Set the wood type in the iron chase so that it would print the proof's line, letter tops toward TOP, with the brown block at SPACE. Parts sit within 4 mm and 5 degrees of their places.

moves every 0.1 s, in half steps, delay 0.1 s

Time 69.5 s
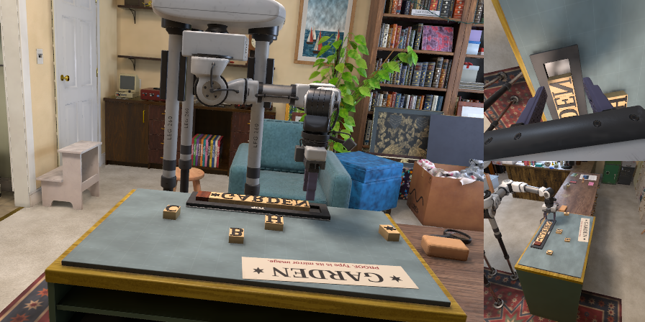C515 R546582486500600500494500400061e566527574

R577500451499492498500
R581500447499492498500
R581500447499492498500
R581500449499492498500
R581500449499492498500
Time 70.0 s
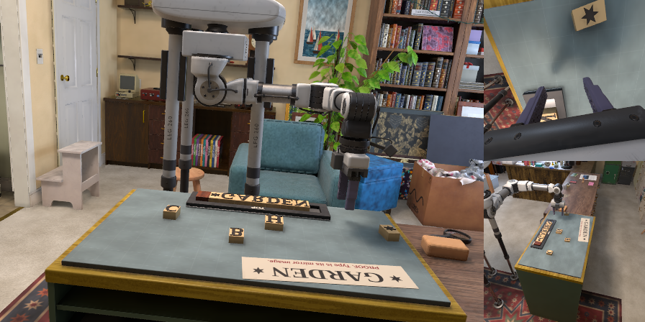C515 R566582473500600500501500400061e565526563

R577504451499492498500
R568508455499492498500
R553512468
R536516479498498499500
R518512489
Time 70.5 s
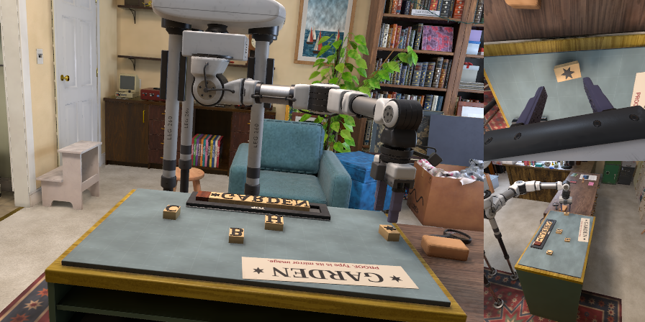C515 R586584460499600501509501400061e562526547

R505504494499500498500
hold
hold
R501516502500498500500
R498530501
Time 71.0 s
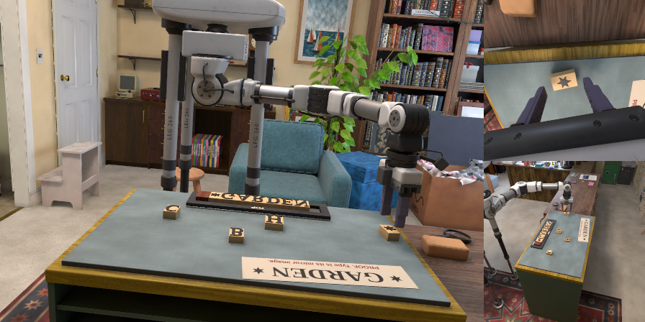C515 R588585458500600500509500400061e562527545

R498532501
R500522500
R500512500
hold
hold
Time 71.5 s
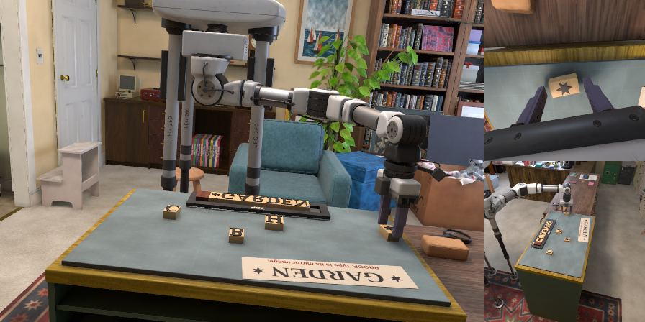C515 R588591458500600500510500401061e562530545

hold
R500500500500500500480
hold
hold
hold
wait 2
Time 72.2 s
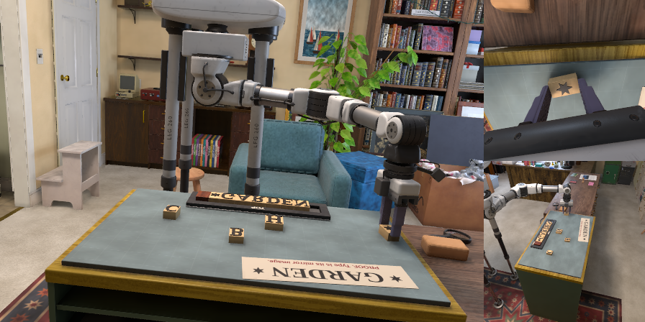C515 R588591458500600500510500400046e562530545

R500486500
R500462500500500500495
R495448506
R485450513500502500500
R469464523500504500500
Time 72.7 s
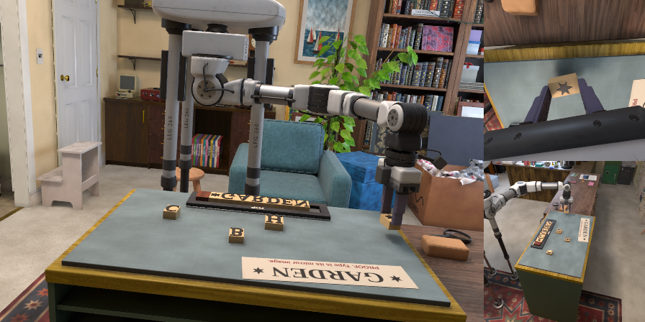C515 R587583459500600500510500400045e562527546

R450482537500506500500
R435498550501510502500
R426502559501510502500
R420502563501510502500
R418500563501512502500
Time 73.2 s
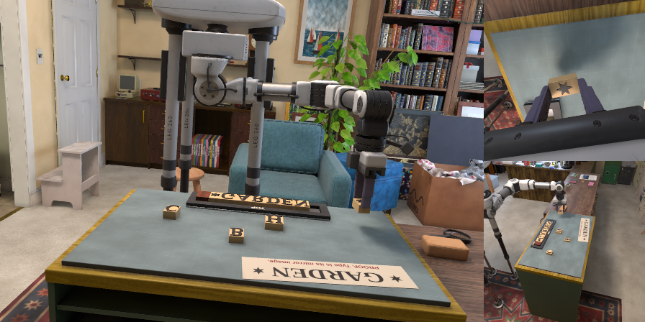C515 R572580471501600499502499400045e565524561

R422502560501512502500
R427506557501510502500e501512548
R441514546501508502500e499514538
R458520533501506502500e499512525
R475518520
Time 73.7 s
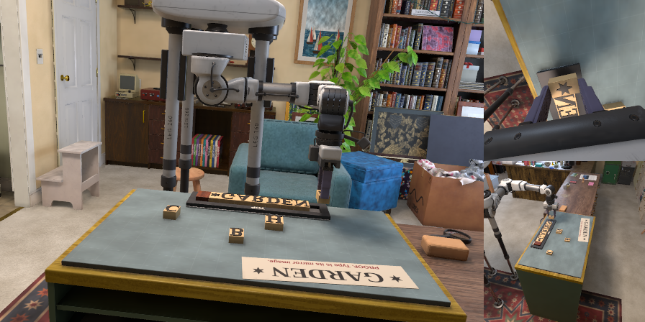C515 R554582486501600499493499400045e566526576

R490506507
hold
hold
R498512499
R496520499
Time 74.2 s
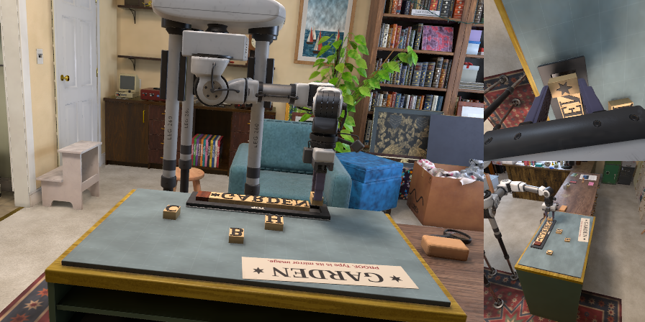C515 R551584488500600499492499400045e566527578

R496520499
R498514501
R500512500
R500512500
R500510500
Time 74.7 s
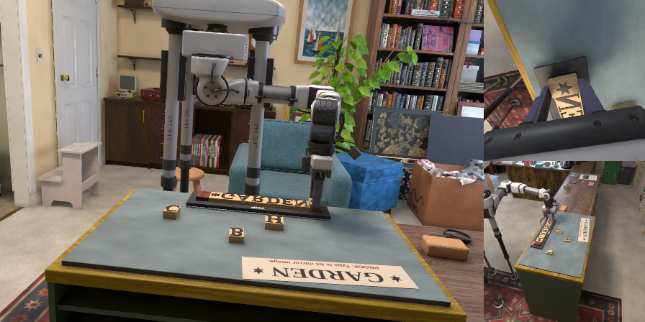C515 R551588488500600499492500400045e566529578

R500508500
R500506500
R500506500
hold
hold
R500502500500500500516
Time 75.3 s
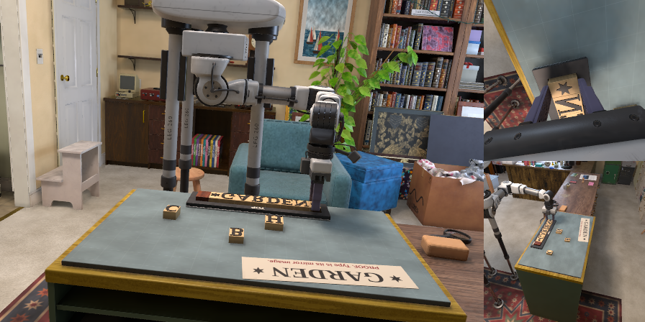C515 R551590488500600499492500400045e566530578

hold
hold
hold
hold
hold
R500490500
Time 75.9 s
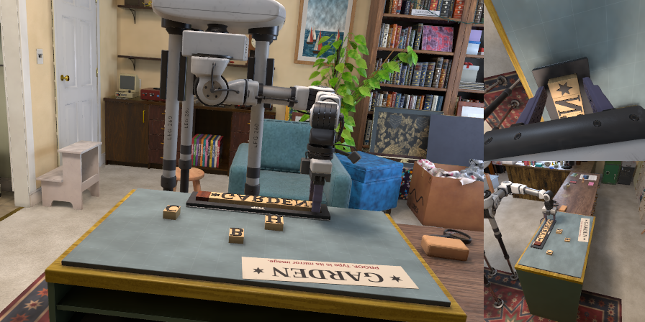C515 R551591488501600499492500400061e566530578

R500474500
R500452500
R500432500
R500420500
R502414499
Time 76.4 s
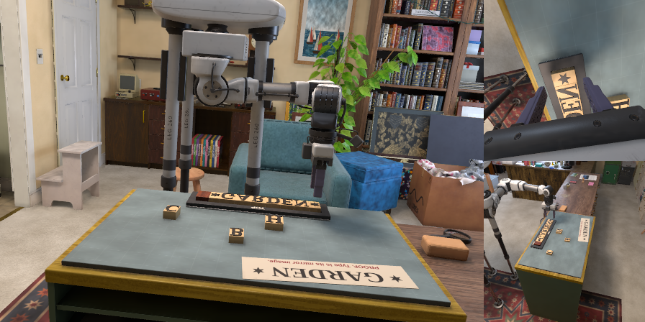C515 R551578488501600499492499400061e566525578

R502424499
R499444498
R499468498
R500488500
hold
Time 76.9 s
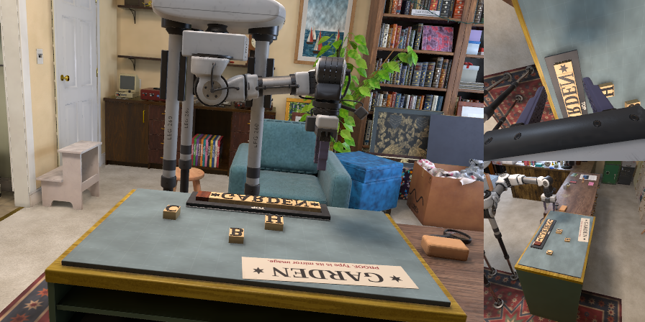C515 R551563488500600499492499400061e565516577

hold
hold
hold
hold
hold
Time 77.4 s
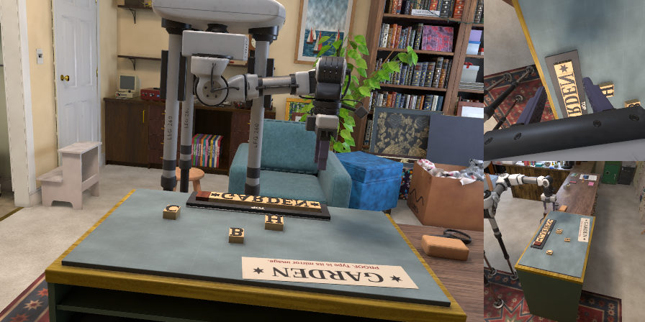C515 R551563488500600499492499400061e565516577

hold
hold
hold
hold
hold
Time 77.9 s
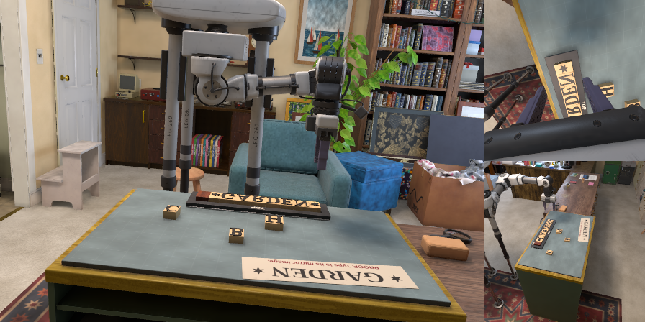C515 R551563488500600499492499400061e565516577

done
